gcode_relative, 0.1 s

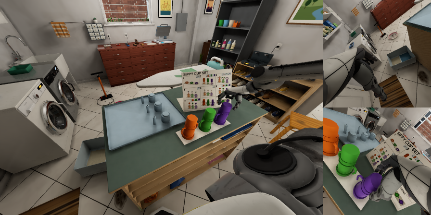R 410 -642 155, 0 0 -100, 95 31 0, 69, tips 12 8 134, 26 93 136, 7 93 136, -11 45 66. L 425 523 250, 0 0 -100, -100 0 0, 104, tips 9 10 133, 25 -112 135, 6 -113 135, -11 -113 131. Base. Head -27 40. Camera 128 -39 579, 68 -35 -64, -45 -89 0

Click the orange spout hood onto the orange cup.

T1 G91 G1 X0.1 Y-0.2 Z7.8 A0.0 B0.0 C0.0 S68.6
T1 M100 (ring) 0.0 -0.5 1.2
